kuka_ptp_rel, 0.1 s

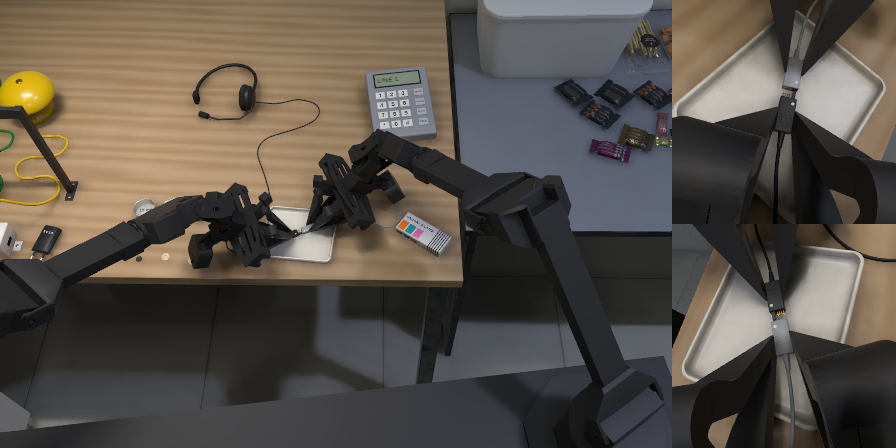R joints 28 46 72 48 62 78, 485 -96 15, -19 65 -74, 96 28 0, 11. L joints 45 49 65 35 35 126, 470 -42 15, 16 -63 -76, -97 -25 0, 11. Camera -173 -123 1021, 54 -1 -84, -10 -99 -5

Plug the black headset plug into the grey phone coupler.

R: GRIP(0.9)
L: PTP_REL {A1 0.04, A2 0.10, A3 -0.28, A4 -0.38, A5 0.22, A6 0.35}
L: GRIP(0.9)
